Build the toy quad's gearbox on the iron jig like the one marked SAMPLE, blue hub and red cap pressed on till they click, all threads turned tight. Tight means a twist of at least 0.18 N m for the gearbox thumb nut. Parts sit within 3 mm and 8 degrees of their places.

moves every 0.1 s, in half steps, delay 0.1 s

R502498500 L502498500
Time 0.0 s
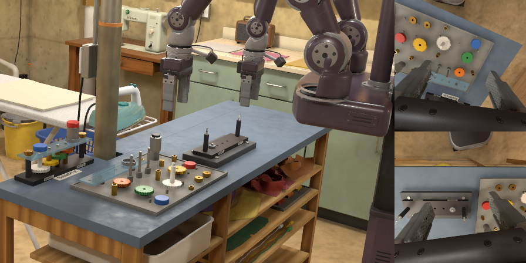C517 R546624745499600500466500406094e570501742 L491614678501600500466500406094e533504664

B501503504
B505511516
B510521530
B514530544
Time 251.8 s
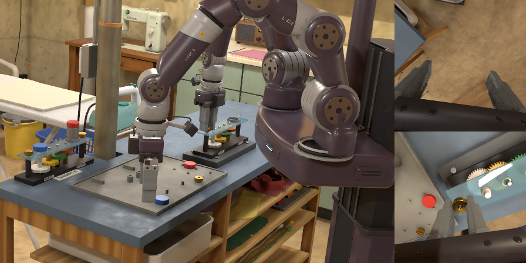C517 R516652759499600500571501570024e532531736 L480638582501600500513500401094e526529589

hold
R504498498500500500511
hold
hold
hold
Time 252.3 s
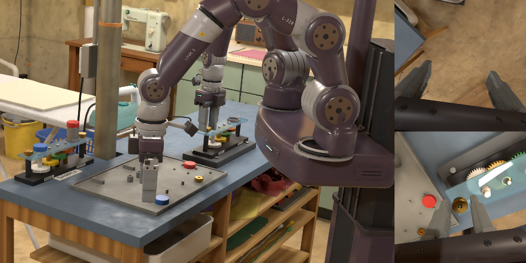C517 R516652759499600499572501570035e532531736 L480638582501600500513500401094e526529589

R502498498500492500500
R502498498500454500500
R502498498500416500500
R504498498500400500500
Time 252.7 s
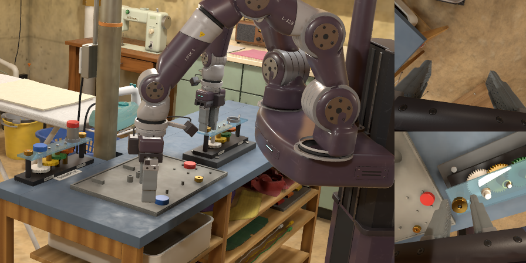C517 R516652759499600499560501580035e532531736 L480638582501600500513500401094e526529589

R504498498500396500500
R502498500498396502500
R502496500498396502500
R502496498500396502500
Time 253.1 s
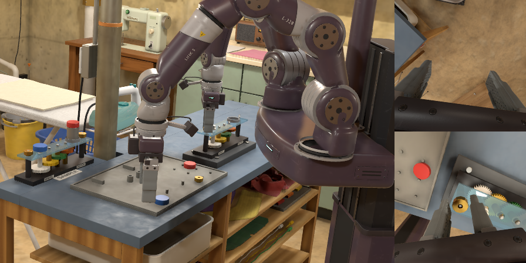C517 R517652759500600499485501599035e532532736 L480638582501600500513500401094e526529589

R502498498500396502500
R502498498500396500500
R502498498500396500500
R502498500500396500500
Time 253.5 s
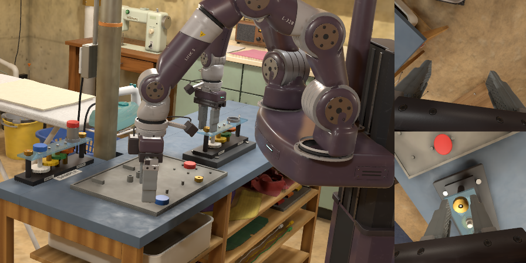C517 R517652759501600500418501558035e532531735 L480638582501600500513500401094e526529589

R502498500498396502500
R502498498498396502500
R504498498500396500500
R502498498500396500500
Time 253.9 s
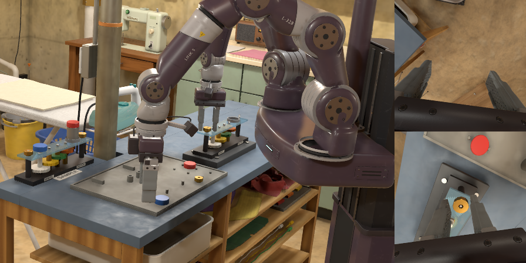C517 R516652759501600500402501481035e532531735 L480638582501600500513500401094e526529589

R502498498500396502500
R502498498500396502500
R502498498500396500500
R502498498500394500500
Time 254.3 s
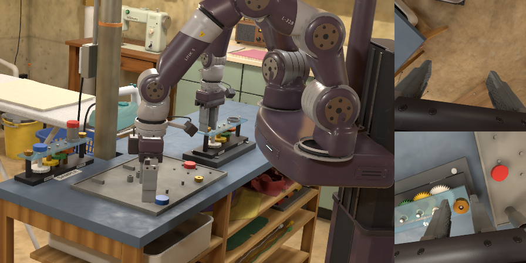C517 R516652759500600501446501416035e532531735 L480638582501600500513500401094e526529589

R502498498500394500500
R502498498500396502500
R502498498500396502500
R502498500500396500500
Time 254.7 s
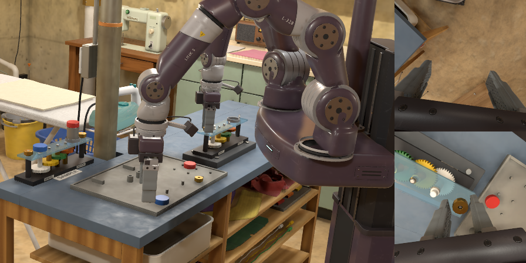C517 R516652759500600501524501403035e532531735 L480638582501600500513500401094e526529589

R502498500500396500500
R502498498500396502500
R502498498500396502500
R502496498500396500500
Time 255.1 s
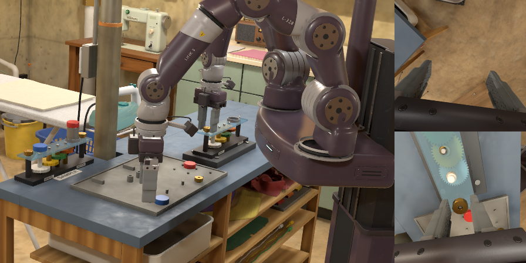C517 R516652759499600500587501450035e532531735 L480638582501600500513500401094e526529589

R502496498500404500500
R504498498500442502500
R504498498500480500500
R502498498
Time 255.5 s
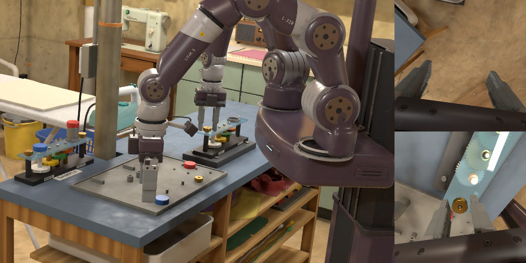C517 R516652759499600500599501513035e533531735 L480638582501600500513500401094e526529589

R502498498500500500465
R502498498
hold
hold
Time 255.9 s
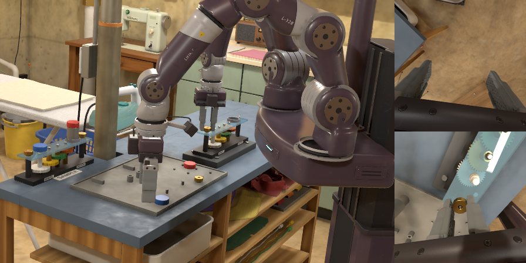C517 R516652759499600500599501515024e532531735 L480638582501600500513500401094e526529589

R504498498500508500500
R504498498500546500500
R504498498500586500500
R504498498500602500500
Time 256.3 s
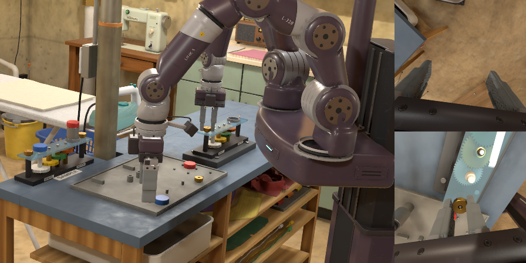C517 R516652759499600500600501491024e533531735 L480638582501600500513500401094e526529589

R504498498500606500500
R504498498500606498500
R504498498500606498500
R504498498500606498500
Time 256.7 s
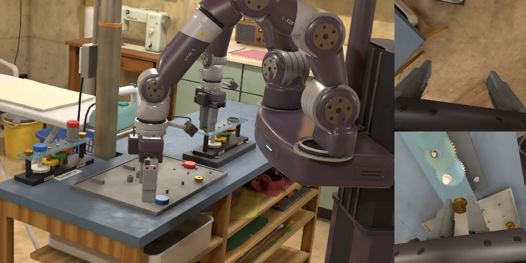C517 R516652759499600500563501422024e533531735 L480638582501600500513500401094e526529589

R504498500500604498500
R504498500500604498500
R504498500500604498500
R504498500500604498500
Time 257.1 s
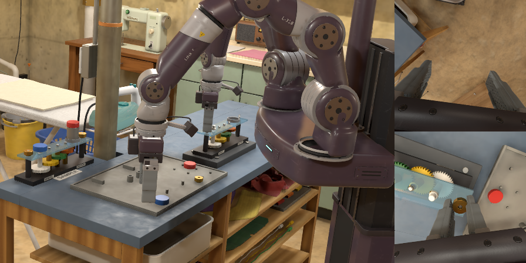C517 R516652759500600501487501401024e532531735 L480638582501600500513500401094e526529589

R504498500502606498500e494498506 Le500502500
R504498500502606498500
R504498500500604498500
R504498500500604498500
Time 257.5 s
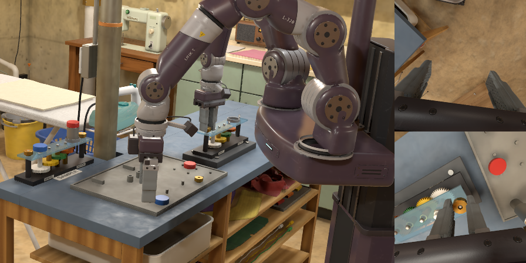C517 R516652759500600500419501441024e532531736 L480638582501600500513500401094e526529589

R506498500502604498500
R506498500502604498500
R506498500502604498500
R506498500502606498500
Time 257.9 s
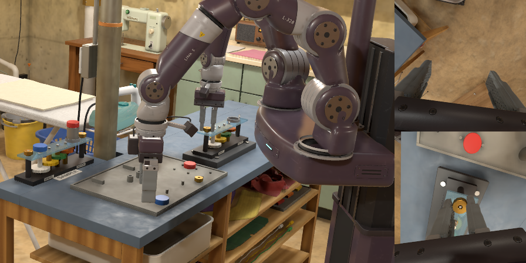C517 R516652759500600500401500517024e532531736 L480638582501600500513500401094e526529589

R506498500500606498500
R506498498500604498500
R506498498500604498500
R506498498500604496500
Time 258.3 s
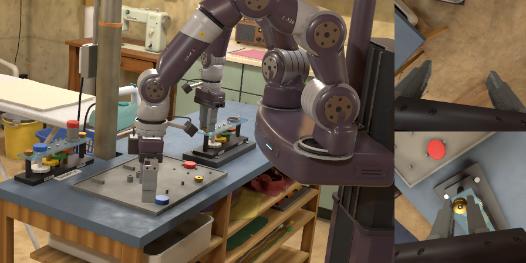C517 R516653759500600499444500583024e532531736 L480638582501600500513500401094e526529589

R506498498500604496500
R506498498500604498500
R506498498500606498500
R506498498500606498500
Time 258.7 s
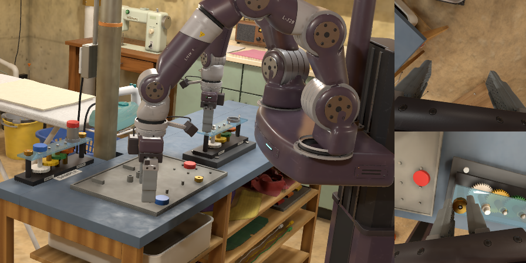C517 R516653759500600499521501598024e532532736 L480638582501600500513500401094e526529589

R506498498500598498500
R504498498500560498500
hold
hold
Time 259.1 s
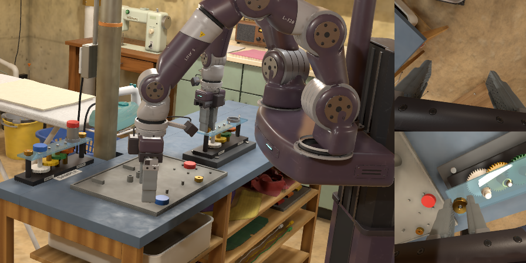C517 R516653759499600499570501571024e532532736 L480638582501600500513500401094e526529589

R506498498500500500500
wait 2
R504498498
R504498498500500500500
hold
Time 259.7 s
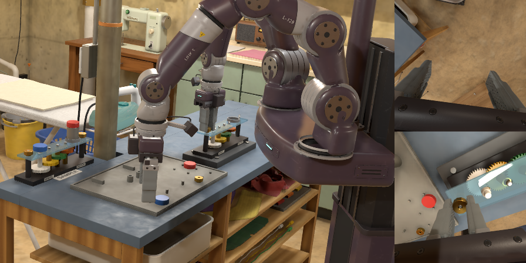C517 R516653759499600499571501571024e532532736 L480638582501600500513500401094e526529589

hold
R504498498500500500511
hold
hold
hold
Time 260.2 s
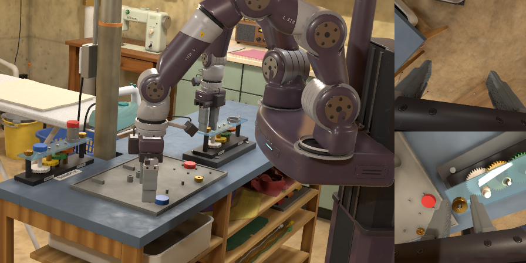C517 R516653759499600499571501570035e532532736 L480638582501600500513500401094e526529589

R500498498500496500500
R500498498500462500500
R504498498500422500500
R504498498500402500500
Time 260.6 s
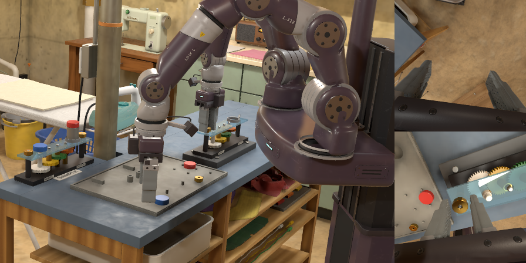C517 R516653759500600499555501584035e532532736 L480638582501600500513500401094e526529589

R504498498500396502500
R502498498498394502500
R502498498498396500500
R502498500500396500500
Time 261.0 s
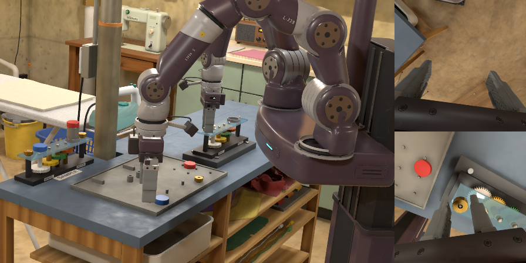C517 R516653759501600499478501597035e532532736 L480638582501600500513500401094e526529589

R502498500500396502500
R502496498500396502500
R504496498500396502500
R504498498500396500500
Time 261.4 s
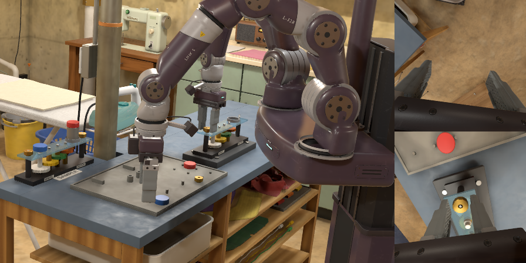C517 R516652759501600500414501551035e532532735 L480638582501600500513500401094e526529589

R502498498498396500500
R502498498498396500500
R502498498500396502500
R502498498500396502500
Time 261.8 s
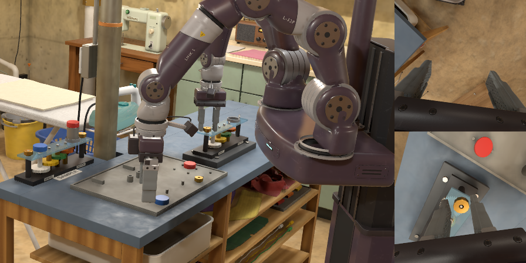C517 R517653759501600500404501474035e532532735 L480638582501600500513500401094e526529589

R502498498500396500500
R502498500500396500500
R502498500500396500500
R502498498500396502500
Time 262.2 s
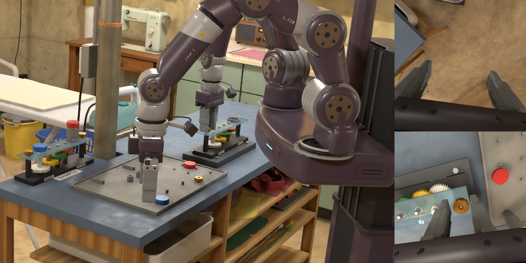C517 R516653759500600501452501412035e532532735 L480638582501600500513500401094e526529589

R502498498498396502500
R502498498500396500500
R502498498500396500500
R502498498500396502500
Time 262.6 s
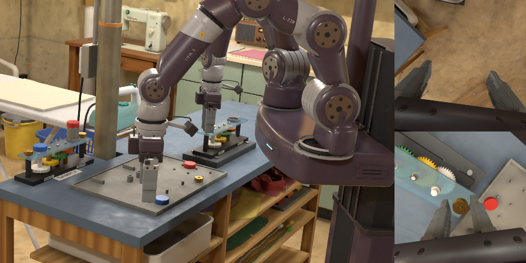C517 R516653759500600501531501405035e532532735 L480638582501600500513500401094e526529589

R502498500500396502500
R502498498500396500500
R502498498500396500500
R502496498500396502500
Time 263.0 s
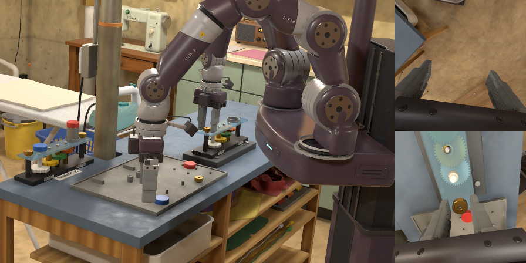C517 R516653759500600500590500456035e532532735 L480638582501600500513500401094e526529589

R502496498500398502500
R504498498500432502500
R502498498500474500500
R502498498
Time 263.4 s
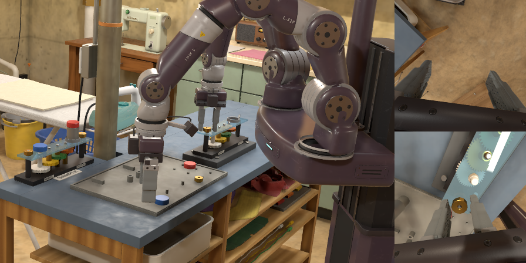C517 R516653759499600500599501516035e533532735 L480638582501600500513500401094e526529589

R502498498500500500465
hold
hold
hold
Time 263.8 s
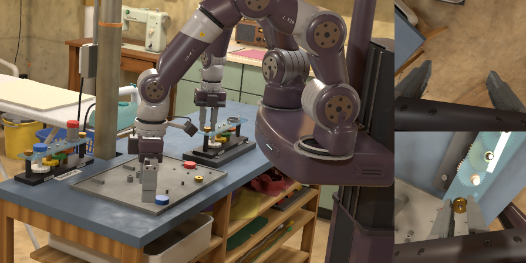C517 R516653759499600500599501516024e532532735 L480638582501600500513500401094e526529589

R504498498500504500500
R504498498500538500500
R504498500500580500500
R504498500500600500500
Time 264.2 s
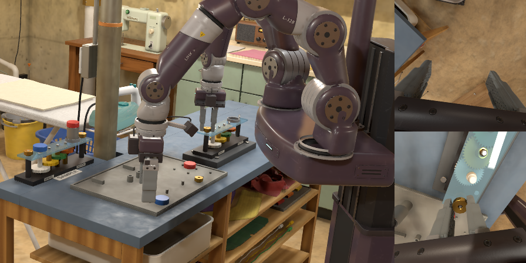C517 R516653759499600500600501496024e533532735 L480638582501600500513500401094e526529589

R504498500500604500500
R504498500502606498500
R504498500502606498500
R504498500500606498500
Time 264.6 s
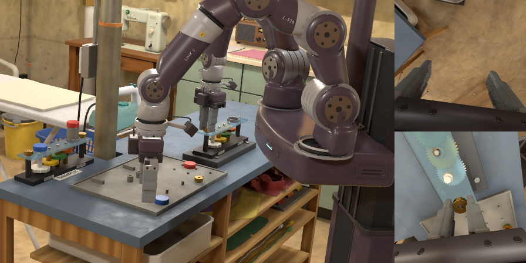C517 R516653759499600501567501425024e533532735 L480638582501600500513500401094e526529589

R504498500500606500500
R504498500500606498500
R506498500500606498500
R506498500500606500500
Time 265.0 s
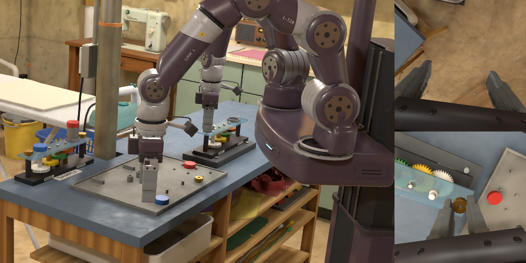C517 R516653759500600501492501400024e532532735 L480638582501600500513500401094e526529589

R506498500502606498500
R506498500502606498500
R506498498500604498500
R506498498500604498500
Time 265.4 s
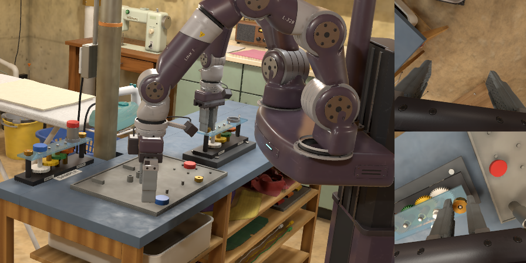C517 R516653759500600501422501437024e532532735 L480638582501600500513500401094e526529589

R506498498500606498500
R506498498502606498500
R506498498502606498500
R506498498500606498500
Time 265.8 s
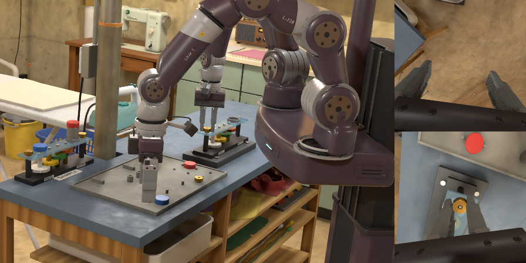C517 R516653759500600500401500512024e532532735 L480638582501600500513500401094e526529589

R506498498500606498500
R506498498500606498500e496498506 Le498502500
R506498498500606498500
R504498498500606498500
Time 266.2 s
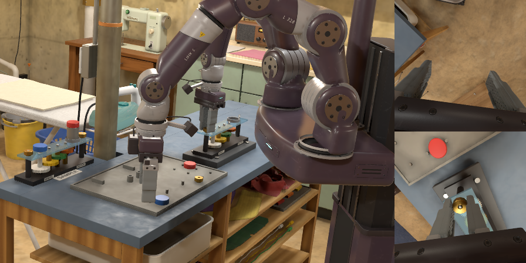C517 R516653759500600500441500581024e532532735 L480638582501600500513500401094e526529589

R504498498500606498500
R504498498498604498500
R504498498498604498500
R504498498500606498500
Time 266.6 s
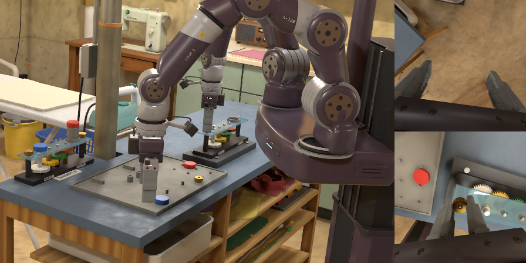C517 R516653759499600499517501599024e532532736 L480638582501600500513500401094e526529589

R504498498500604498500
R504498498500568498500
R504498498500526498500
hold
